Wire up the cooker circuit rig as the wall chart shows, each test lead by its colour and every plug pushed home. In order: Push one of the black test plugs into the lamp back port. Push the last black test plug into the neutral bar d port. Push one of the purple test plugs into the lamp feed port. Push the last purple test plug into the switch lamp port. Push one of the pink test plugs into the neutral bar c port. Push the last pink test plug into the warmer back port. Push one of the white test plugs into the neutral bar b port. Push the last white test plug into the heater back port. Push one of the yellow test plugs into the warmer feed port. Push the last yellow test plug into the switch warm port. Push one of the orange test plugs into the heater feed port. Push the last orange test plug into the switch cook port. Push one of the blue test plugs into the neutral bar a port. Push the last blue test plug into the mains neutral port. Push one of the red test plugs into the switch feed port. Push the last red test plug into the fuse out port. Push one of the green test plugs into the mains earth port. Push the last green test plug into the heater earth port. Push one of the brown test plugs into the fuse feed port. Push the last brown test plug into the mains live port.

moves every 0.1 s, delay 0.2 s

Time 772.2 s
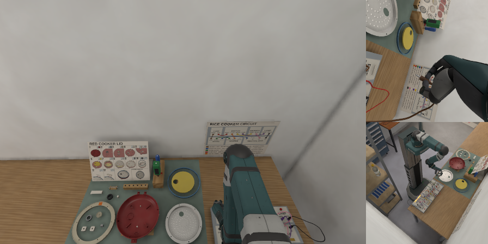C541 R554721345556555562431489572000t518535606i519555608m506545563e548614340

R502451525507503506500t503519489i504482487
R503456527506503507500t502515492i503485490m500501499
R503477529502505511500t501511495i502489493m500501498
R502500531498506515500t501509496i502490494m500500499
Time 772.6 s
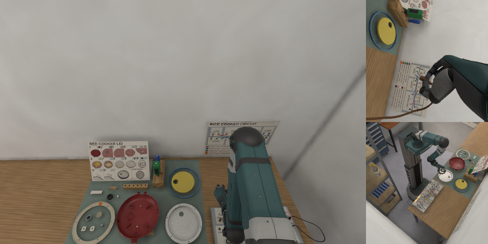C541 R555701356554554565435477573000t518535606i519555608m506545563e549591335

R502517530496506516500
R502524528494507516500t502512494i502488492m500500501
R501527526494507517500t502514493i503486491m500500501
R501527526494508517500t502516491i504485489
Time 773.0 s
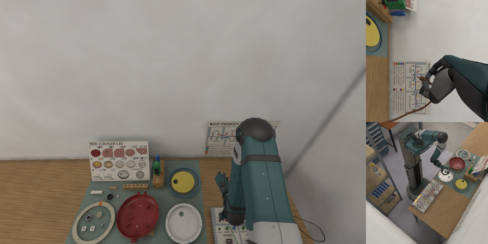C541 R556702368547566559447468579000t518535607i519555608m506545561e551588334

R501528525494508516500t502518489i504483487
R502527526494508516500t502520488i504481486
R502528526494509516500t503520487i505481485
R502529525493509516500
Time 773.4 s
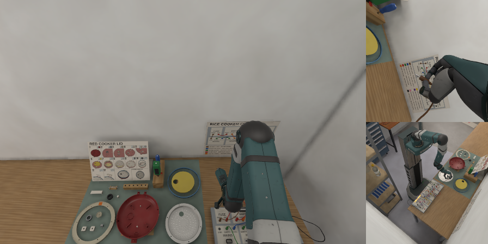C541 R556714378535581548465464587000t518535606i519555608m506545562e552593336

R502531522493509515500
R502533520494510515500
R503536518494510515500
R504538516494511514500
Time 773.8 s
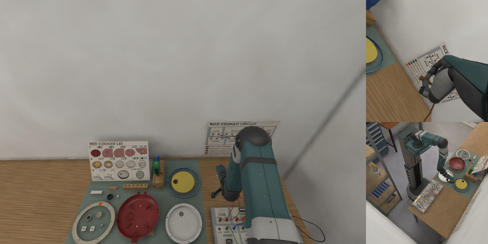C541 R557728388521591536485467593000t519535606i519555608m506545562e554602338

R505540514494511514500
R505541514494511514500
R505541514494512513500
R505541514494512513500
